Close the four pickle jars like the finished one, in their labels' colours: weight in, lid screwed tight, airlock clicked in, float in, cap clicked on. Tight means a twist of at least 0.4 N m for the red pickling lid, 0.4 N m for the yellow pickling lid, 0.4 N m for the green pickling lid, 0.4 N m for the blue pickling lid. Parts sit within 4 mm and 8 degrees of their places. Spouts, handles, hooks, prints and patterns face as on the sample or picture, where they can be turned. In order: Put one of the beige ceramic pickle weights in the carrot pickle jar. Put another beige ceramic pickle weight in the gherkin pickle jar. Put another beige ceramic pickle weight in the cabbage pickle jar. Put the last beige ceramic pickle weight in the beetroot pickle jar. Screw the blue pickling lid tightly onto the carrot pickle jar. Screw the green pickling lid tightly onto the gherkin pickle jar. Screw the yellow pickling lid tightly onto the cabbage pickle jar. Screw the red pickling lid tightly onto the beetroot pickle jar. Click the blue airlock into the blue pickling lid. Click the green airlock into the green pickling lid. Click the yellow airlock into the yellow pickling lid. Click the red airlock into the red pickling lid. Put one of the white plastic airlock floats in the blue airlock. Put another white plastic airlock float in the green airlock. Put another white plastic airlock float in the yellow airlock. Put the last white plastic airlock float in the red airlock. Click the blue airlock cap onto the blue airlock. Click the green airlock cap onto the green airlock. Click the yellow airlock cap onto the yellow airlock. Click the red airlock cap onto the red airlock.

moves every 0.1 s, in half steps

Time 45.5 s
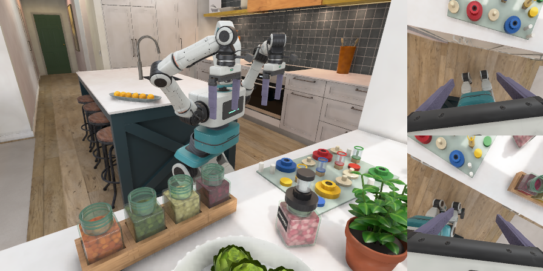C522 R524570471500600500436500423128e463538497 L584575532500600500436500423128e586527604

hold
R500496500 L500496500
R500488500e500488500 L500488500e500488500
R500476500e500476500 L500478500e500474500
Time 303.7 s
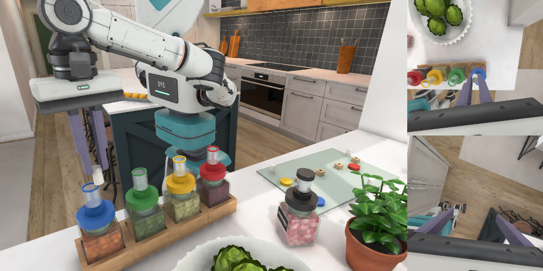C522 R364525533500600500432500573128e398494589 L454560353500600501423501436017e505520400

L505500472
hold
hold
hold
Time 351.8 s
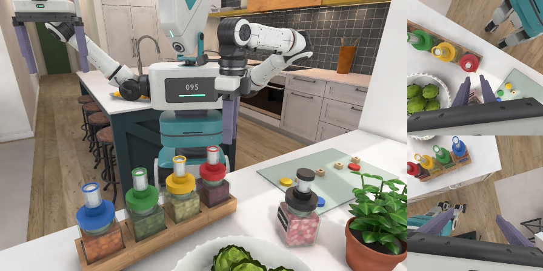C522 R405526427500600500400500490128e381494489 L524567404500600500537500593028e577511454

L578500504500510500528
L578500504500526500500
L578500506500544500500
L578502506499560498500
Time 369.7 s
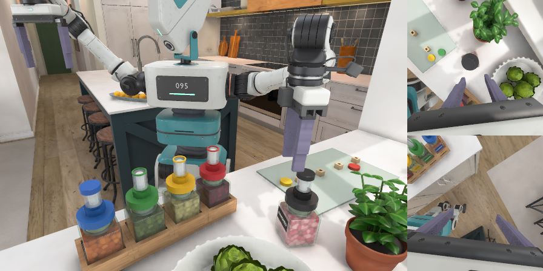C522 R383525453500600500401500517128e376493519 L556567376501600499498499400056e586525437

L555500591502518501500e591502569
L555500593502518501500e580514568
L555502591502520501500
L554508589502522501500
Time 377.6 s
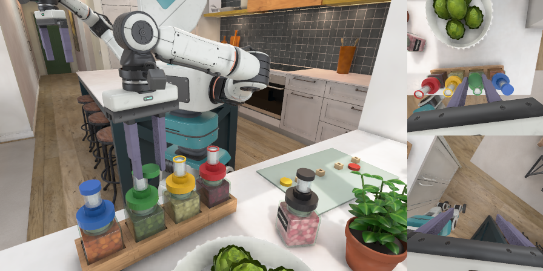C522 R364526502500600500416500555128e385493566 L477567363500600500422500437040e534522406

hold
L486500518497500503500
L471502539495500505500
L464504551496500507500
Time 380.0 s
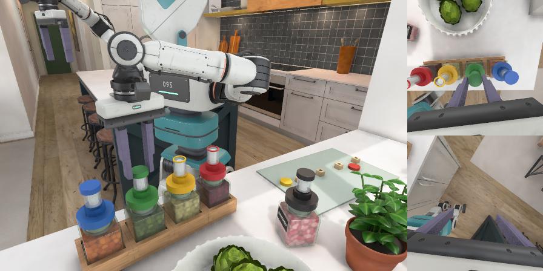C522 R364526503500600500416500555128e385493566 L468574374500600499422499437040e534524405

L500530500
L500532500
hold
hold
L500518500
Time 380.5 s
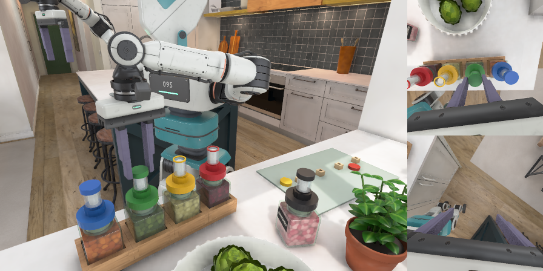C522 R365526503500600500417500555128e385493566 L468574374500600499422499437040e534525405

L500506500504500499513
L500502500502500499500
hold
hold
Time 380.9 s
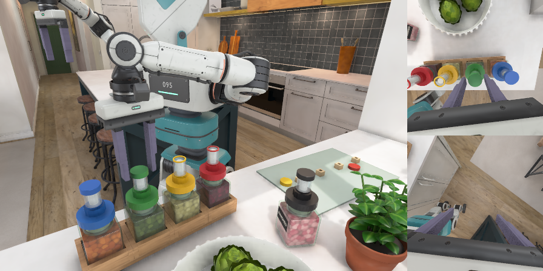C522 R364526503500600500416500555128e385493566 L468575374500600500422500437053e534525405

L500498500
L500488500
L500474500
L498468501
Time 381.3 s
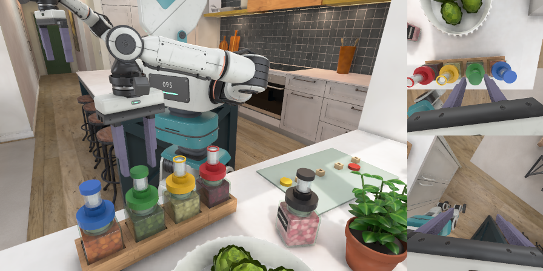C522 R364525502500600500416500555128e385493566 L468571374500600500423500437053e533524405

L498470501
L500480500
hold
hold
hold
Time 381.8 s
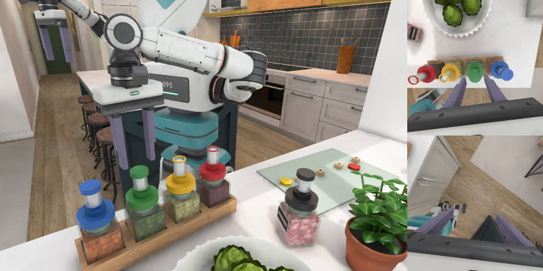C522 R364526502500600500416500555128e385493566 L468567374500600500422500437053e532522406

B500500504
B500500514
B500500528
R501500498 L504502499 B500500542
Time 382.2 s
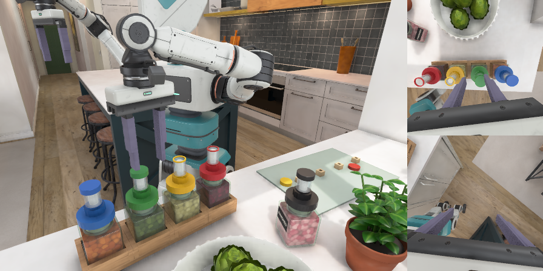C522 R366526495500600500413500550128e383493561 L477567373500600500426500432053e537522408

B500500554
R501500498 B500500563
R501500498 L502500499 B500500568
B500500570
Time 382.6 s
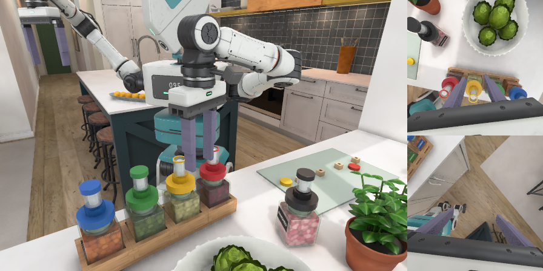C522 R374526471500600500405500532128e378493540 L507568373500600500441500419053e558522419

B500500569
B500500565
B500500558
B500500548
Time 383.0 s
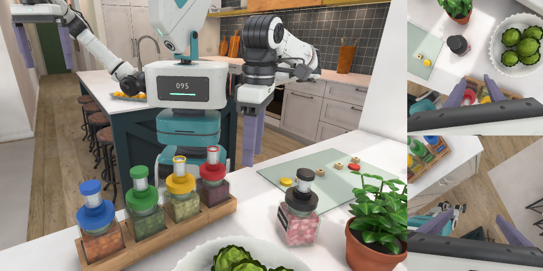C522 R386526449500600500401500513128e377493517 L535568379500600500458500409053e577522434

B500500535
R499500502 L498500499 B500500521
L496500499
R497500503
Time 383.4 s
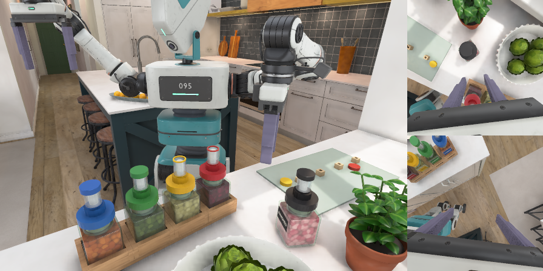C522 R390526444500600500400500508128e377493509 L542568381500600500463500407053e583522441

hold
L500500500
hold
hold
hold
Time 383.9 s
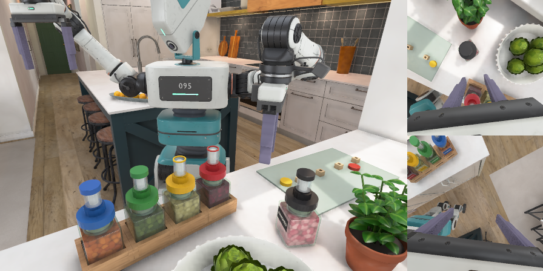C522 R389526444500600500400500508128e377493509 L542568381500600500463500407053e583522441

L515500525500500500503
L535502553500498500500
L548508572
L554518579500498500500
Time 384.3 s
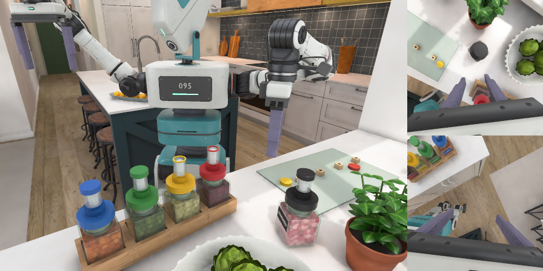C522 R389525444500600500400500508128e377493509 L550569393500600499464499407056e594523447

L553538577502496499500
L550556572
L546568564502496501500
L545572561502496501500
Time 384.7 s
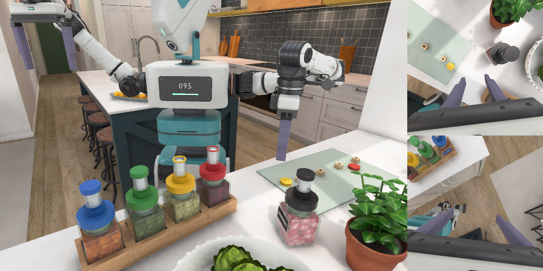C522 R389526444500600500400500508128e377493509 L560580407500600499466499406056e610532460

L545572561502496499500
L544572559502496499500
L542572559
L542572559502498499500
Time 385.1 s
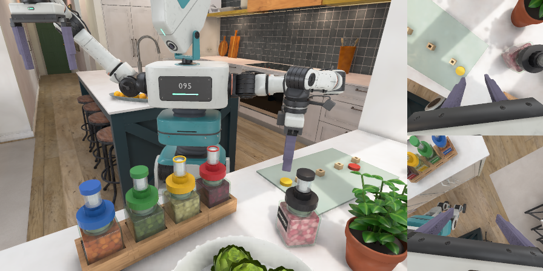C522 R389526444500600500400500508128e377493509 L571598422500600500468500405056e620542474

L544572559500496500500
L541568553
L532552543
L523536531
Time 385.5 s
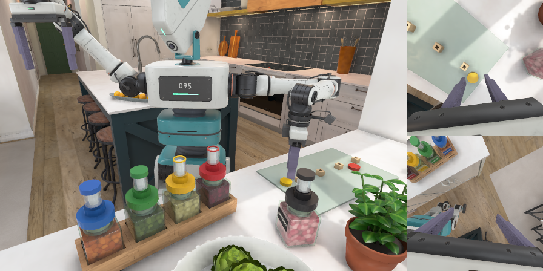C522 R389525444500600500400500508128e377493509 L579611432500600499470499405056e626549490

L510520516
L503506505
hold
hold
L490518503
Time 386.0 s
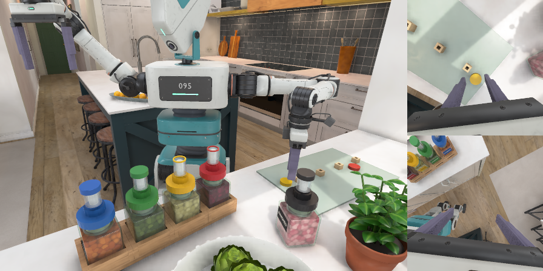C522 R389526444500600500400500508128e377493509 L580613434500600500470499405056e626550493

L483536505
L486538504
L492532502
L496522501
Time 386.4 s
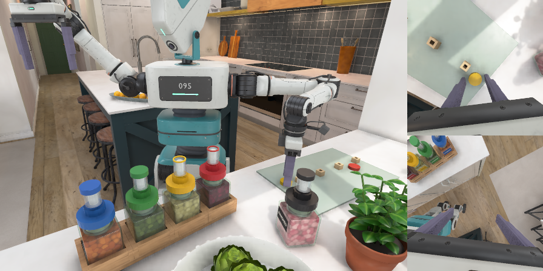C522 R389526444500600500400500508128e377493509 L577620434500600500470500405056e626550492

L500514500
hold
L500502500
L500500500500500500477
hold
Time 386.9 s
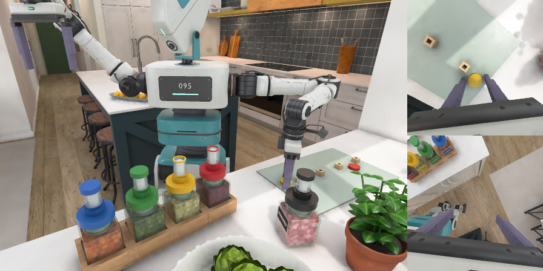C522 R389525444500600500400500508128e377493509 L577622434500600500470500405056e626551492

hold
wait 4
L500500500500500500492
hold
hold
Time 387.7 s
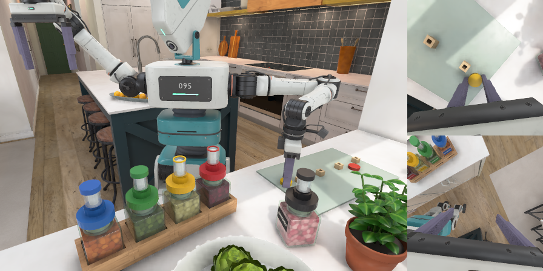C522 R389526444500600500400500508128e377493509 L577622434500600500470500405040e626551492

L498472499
L495442495
L478424485
L460420473502500499500e485468442
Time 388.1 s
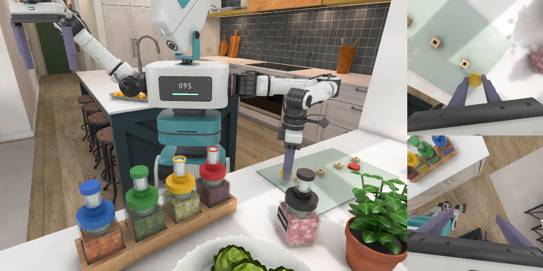C522 R389525444500600500400500508128e377493509 L575611433500600499470499405040e625549489

L449420464e479458427
L444420461e472456425
L442422461e467456428
L442422461e462452434
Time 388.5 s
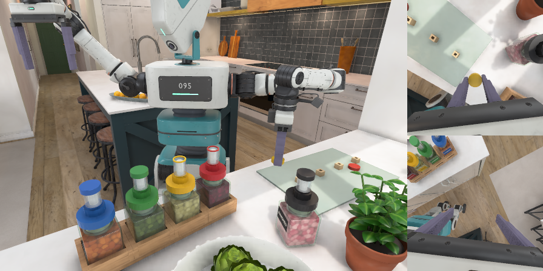C522 R389525444500600500400500508128e377493509 L563594425500600500470500405040e619539472

L444422461e457450439
L444422461
L442424461
L442426459
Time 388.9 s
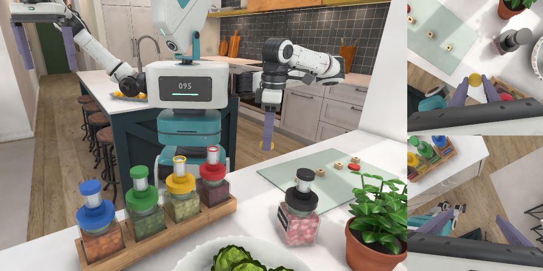C522 R389525444500600500400500508128e377493509 L550576416500600500470500405040e608528459

L434444455
L424464448
L419484443e422470448
L416496441
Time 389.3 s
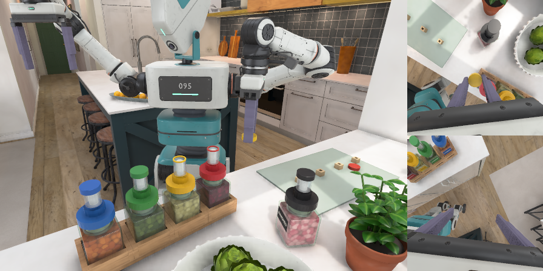C522 R389526444500600500400500508128e377493509 L534567405500600501470501405040e592520447

L414500440
L414502440
L416502439
L418502441
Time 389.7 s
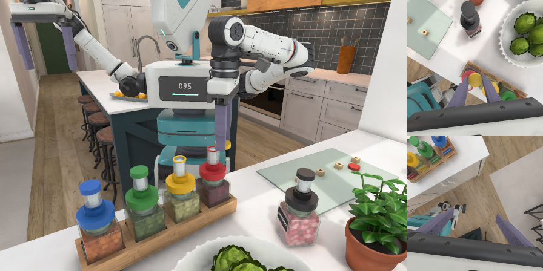C522 R389526444500600500400500508128e377493509 L515567393500600501470501405040e571518437

L431502450
L447502462
L474502478
L494502491
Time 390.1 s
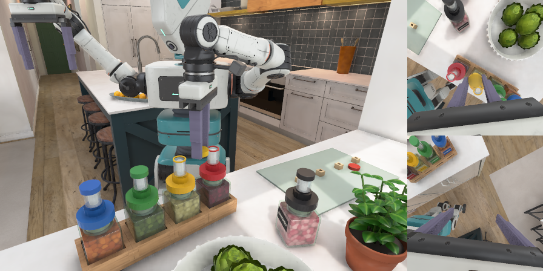C522 R389526444500600500400500508128e377493509 L503567385500600501470501405040e556519434

hold
hold
L477500508496500501500
L455502516492500502500
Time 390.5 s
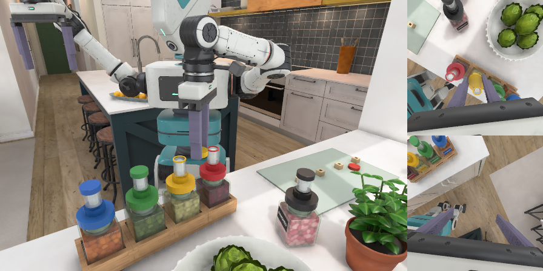C522 R389525444500600500400500508128e377493509 L501567385500600499470499405040e556519434

L442506522492500502500
L444510521493500504500
L464520514493500504500
L488524503493500504500e515500500
